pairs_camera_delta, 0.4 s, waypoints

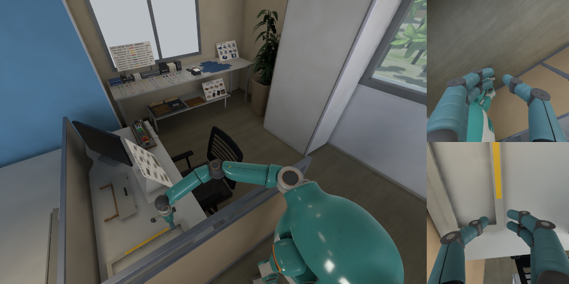R -237 450 994, 0 71 70, -52 -60 61, 31, tips 0 -25 146, 12 24 146, -12 23 146. L 197 703 248, 2 76 66, -99 -7 12, 15, tips 0 17 145, 12 -15 146, -12 -16 147. Base. Camera 1815, -3 -75 -66

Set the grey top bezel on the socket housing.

R: position x=+1 y=+38 z=+44 rotation rx=-0.4 ry=-0.7 rz=-0.2 thumb thumb_x=+0 thumb_y=+0 thumb_z=+0 index index_x=+0 index_y=+0 index_z=+0 middle middle_x=+0 middle_y=+0 middle_z=+0 | L: position x=+0 y=+0 z=+0 grip=+1 thumb thumb_x=+0 thumb_y=+0 thumb_z=+1 index index_x=+0 index_y=+0 index_z=+0 middle middle_x=+0 middle_y=-1 middle_z=+0 | base forward=+0 left=+0 turn_left=+0.0
